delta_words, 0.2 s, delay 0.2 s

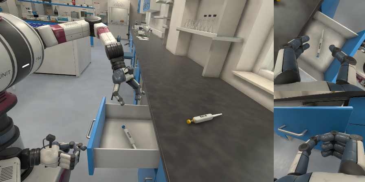R -183 507 443, 87 17 46, 47 -1 -88, 0, tips 0 1 145, 23 11 108, 0 11 108, -23 11 108. L -4 339 592, 37 83 -41, -83 10 -54, 56, tips 0 38 145, 23 -36 146, 0 -36 147, -23 -98 133. Camera 1257, 4 44 90, 100 -9 0

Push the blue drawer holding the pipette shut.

R right 19 away 1t500500500i500500500m500500500r500500500 L right 0 open 50t500525500i500473500m500474500r500496496
